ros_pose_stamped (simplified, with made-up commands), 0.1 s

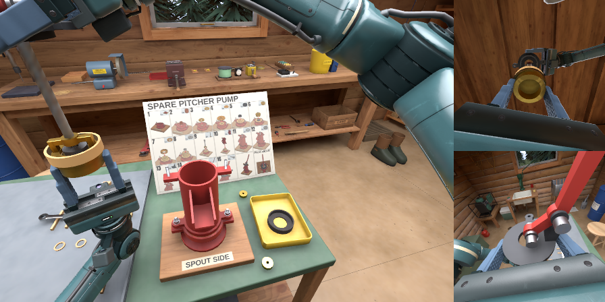R 411 157 484, -9 91 -41, 99 12 4, 91. L 418 155 302, 0 0 100, 34 -94 0, 58. Base. Head -11 34. Camera 117 -17 508, 81 -16 -57, -20 -98 0
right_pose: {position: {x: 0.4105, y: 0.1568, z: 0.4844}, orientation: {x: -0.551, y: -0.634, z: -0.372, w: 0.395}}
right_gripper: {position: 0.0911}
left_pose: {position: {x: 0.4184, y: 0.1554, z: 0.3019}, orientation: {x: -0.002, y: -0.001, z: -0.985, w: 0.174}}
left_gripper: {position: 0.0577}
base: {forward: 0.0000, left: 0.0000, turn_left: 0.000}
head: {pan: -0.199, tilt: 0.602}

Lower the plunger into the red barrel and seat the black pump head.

right_pose: {position: {x: 0.4093, y: 0.1559, z: 0.4896}, orientation: {x: -0.548, y: -0.633, z: -0.379, w: 0.395}}
right_gripper: {position: 0.0814}
left_pose: {position: {x: 0.4180, y: 0.1544, z: 0.3018}, orientation: {x: 0.000, y: 0.003, z: -0.980, w: 0.200}}
left_gripper: {position: 0.0488}
base: {forward: 0.0001, left: 0.0000, turn_left: 0.000}
head: {pan: -0.198, tilt: 0.601}
